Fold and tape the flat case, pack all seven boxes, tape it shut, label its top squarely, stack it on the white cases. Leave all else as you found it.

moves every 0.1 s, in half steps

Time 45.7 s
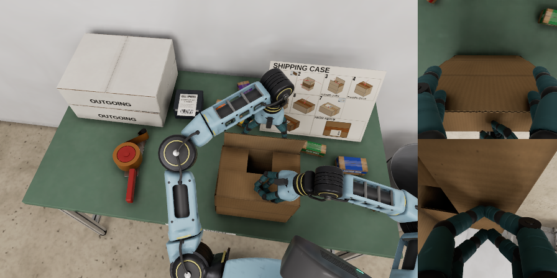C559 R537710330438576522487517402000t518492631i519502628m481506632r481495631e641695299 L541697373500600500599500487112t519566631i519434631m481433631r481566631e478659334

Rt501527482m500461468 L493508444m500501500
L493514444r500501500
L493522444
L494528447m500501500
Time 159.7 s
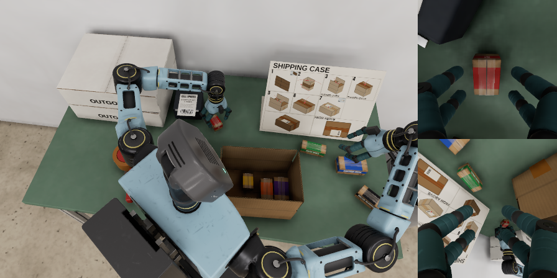C559 R609703363461585536432500427035t519474631i519526631m481525631r481475631e597689283 L502752424499600500587500549059t519538631i519462631m481462631r481538631e427683415

L499540497
L498526499
hold
hold
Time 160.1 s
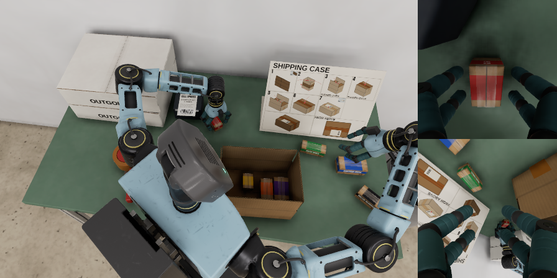C559 R609703363461585536432500427035t519474631i519526631m481525631r481475631e597689283 L502757424500600500587500550059t519538631i519462631m481462631r481538631e428684415

hold
hold
Lt500488500i500512500m500512500r500488500
hold
Lt500488500i500512500m500512500r500488500
